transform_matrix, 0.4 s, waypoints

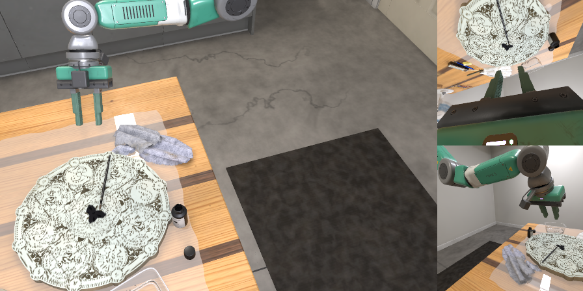R 155 -639 219, 59 -13 -80, 21 98 0, 33. Base. Camera 814 -501 884, -61 16 -78, 24 97 1
matrix: -0.780 0.211 0.589 0.155 0.167 0.977 -0.129 -0.639 -0.603 -0.003 -0.798 0.219; gripper: 0.033
base: 0.000 0.000 0.000

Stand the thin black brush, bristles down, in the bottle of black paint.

matrix: -0.780 0.211 0.589 0.155 0.167 0.977 -0.130 -0.639 -0.603 -0.003 -0.798 0.119
